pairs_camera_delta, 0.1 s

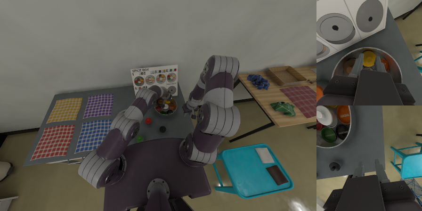R 221 65 808, 0 52 85, 99 -14 9, 34. L 89 -62 973, 21 14 97, 88 41 -25, 34. Base. Head -10 58. Camera 1674, 0 -53 -85

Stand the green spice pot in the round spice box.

R: position x=+0 y=+0 z=+0 rotation rx=+0.1 ry=+0.0 rz=+0.0 | L: position x=-4 y=-12 z=-37 rotation rx=-0.1 ry=+0.0 rz=+0.0
